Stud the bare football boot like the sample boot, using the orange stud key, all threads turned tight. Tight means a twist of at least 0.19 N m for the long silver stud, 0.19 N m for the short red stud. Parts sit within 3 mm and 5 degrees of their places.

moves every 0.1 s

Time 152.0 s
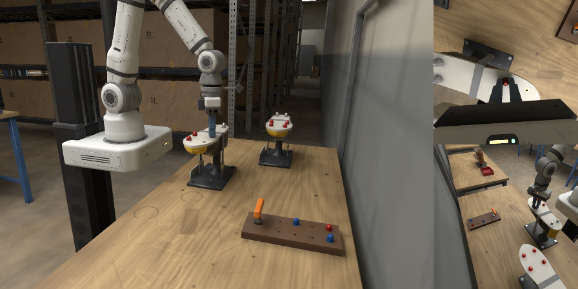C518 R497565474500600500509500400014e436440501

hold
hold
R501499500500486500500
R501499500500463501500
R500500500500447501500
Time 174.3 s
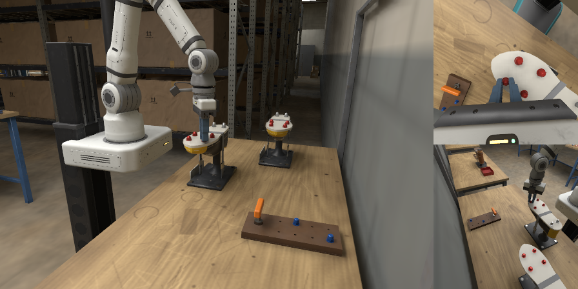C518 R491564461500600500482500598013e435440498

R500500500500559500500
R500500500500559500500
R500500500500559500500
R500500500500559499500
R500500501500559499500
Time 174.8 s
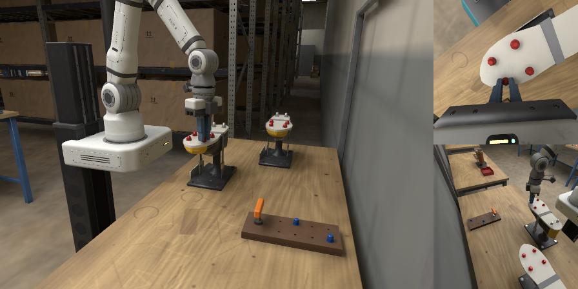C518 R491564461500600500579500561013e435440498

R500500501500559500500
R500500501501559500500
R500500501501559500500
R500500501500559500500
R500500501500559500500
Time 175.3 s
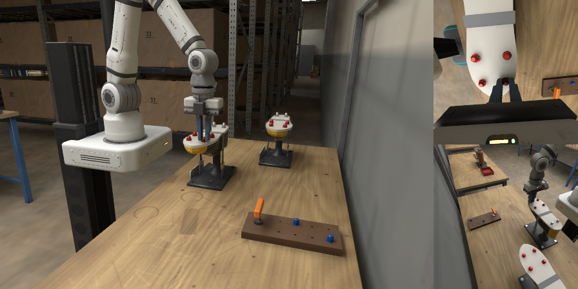C518 R491564461500600500591500458013e435440498

R500500501500559499500
R500500501500559499500
R500500500500559500500
R500500500501555500500
R501500500500535500500
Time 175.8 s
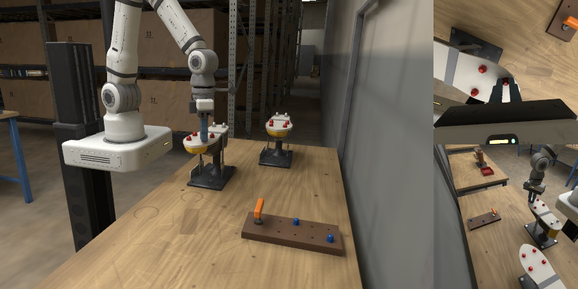C518 R491564461500600500507500400013e435440498

R501500500500513500500
hold
hold
R500500500500500499510
R500500500500500499509
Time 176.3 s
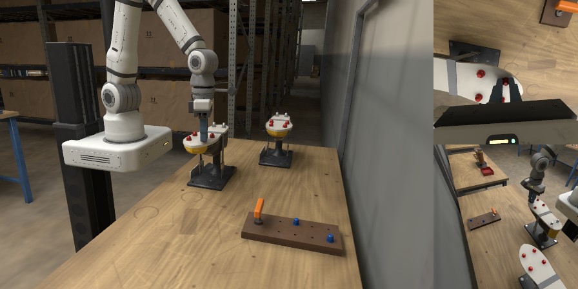C518 R491564461500600500495500400015e435440498

hold
hold
R500499500500487500500
R500499500500464500500
R500500500500447500500
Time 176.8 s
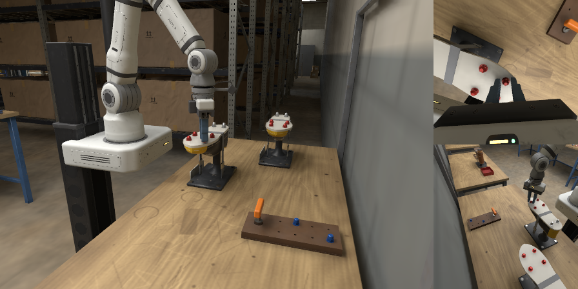C518 R491564461500600500529500404022e435440498

R500500500500442500500
R500500500500441500500
R500500500500441500500
R500500500499441500500
R500500500499441500500
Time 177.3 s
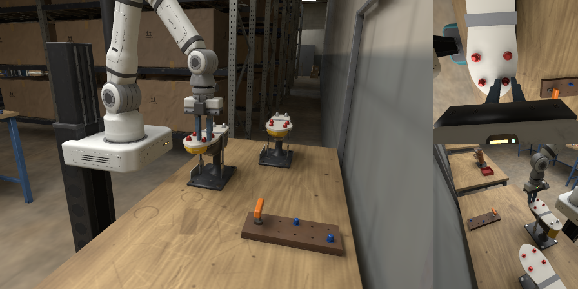C518 R491564461500600500598500481022e435440498

R500500500500441500500
R500500500500441500500
R500500500500441500500
R500499501500441500500
R500499500500441500500
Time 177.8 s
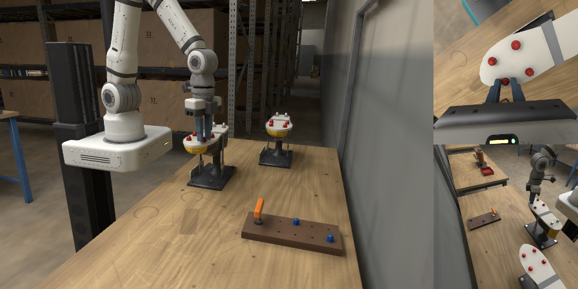C518 R491564462501600500562499579022e435440498

R500500500500441500500
R500500500499441500500
R500500500499441500500
R500500500500441500500
R500500500500441500500
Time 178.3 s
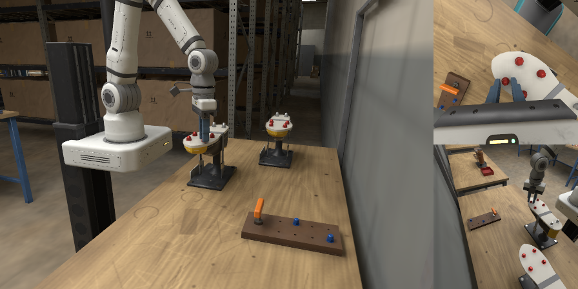C518 R491564461500600501459500591022e435440498

R500500500499441500500
R499500500499441500500
R500500500500441500500
R500500500500441500500
R500500500500441500500
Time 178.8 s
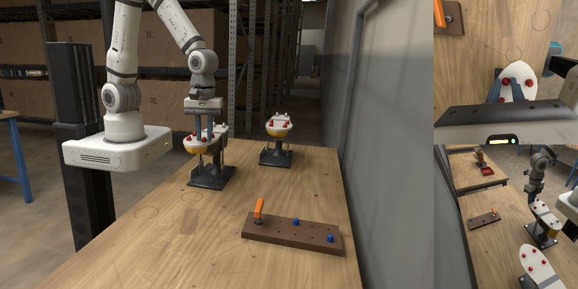C518 R491564461500600500400500505022e435440498

R500499500500441500500
R500499500500454500478
R500500500500477500500
hold
hold
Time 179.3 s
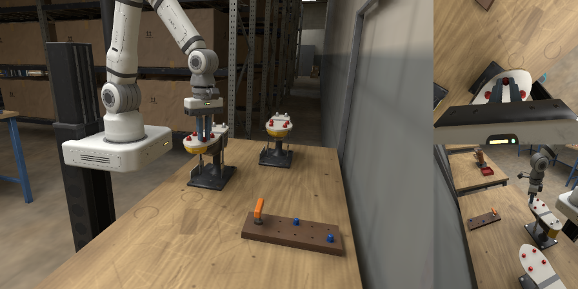C518 R491564461500600500411500454014e435440498

hold
hold
R500500500500513500500
R500500500500536500500
R500500500500553500500
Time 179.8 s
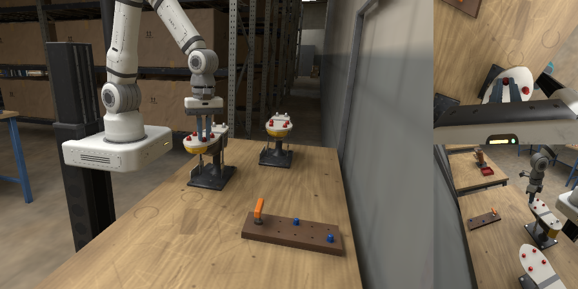C518 R491564461500600500401500487013e435440498

R500500500500558500500
R500500500500559500500
R500500500500559500500
R500500500500559500500
R500500500500559500500
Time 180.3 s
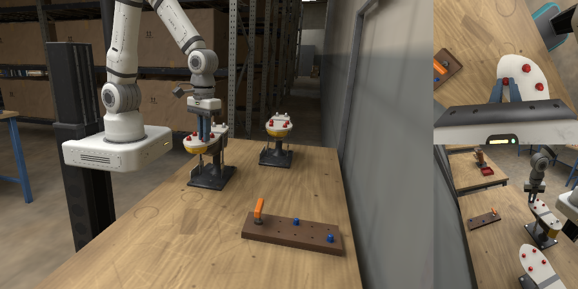C518 R491564461500600500434500575013e435440498

R500500500500559500500
R500500500500559500500
R500500500501559500500
R500500500501559500500
R500500500500559500500
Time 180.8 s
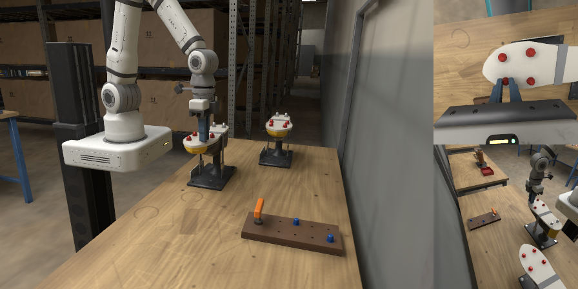C518 R491564461500600500546500589013e435440498

R500500500500559500500
R500500501500559500500
R500500501500559500500
R500500501500559499500
R500500501501559499500
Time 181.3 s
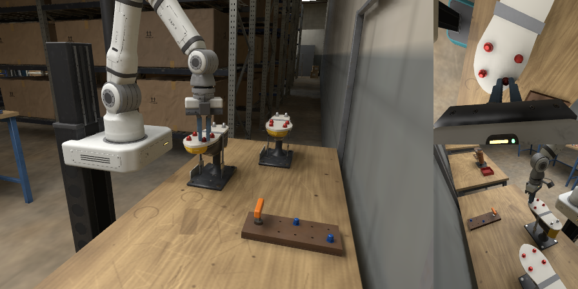C518 R491564461500600499600500500013e435440498

R500500501501559500500
R500500501501559500500
R500500501500559500500
R500500501500559500500
R500500501500559500500
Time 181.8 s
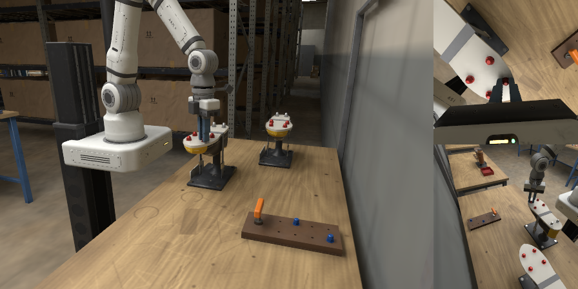C518 R491564461500600500547500412013e435440498

R500500500500559500500
R501500500500546500500
R501500500500523500500
hold
R501500500500501499500
